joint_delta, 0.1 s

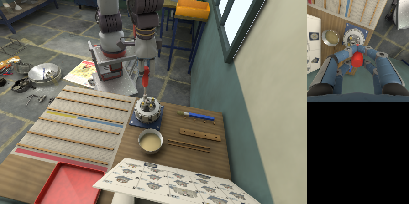R joints 0 18 98 1 63 -164, 815 5 259, 1 1 -100, -96 27 0, 0, tips 19 -7 145, 18 5 144, -18 4 144, -18 -8 145. Torso joints 391. Camera 1223 -175 626, -56 31 -77, 43 90 5

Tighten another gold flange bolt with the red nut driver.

R500500500500500683500t499506498i500491496m500491496r500510496
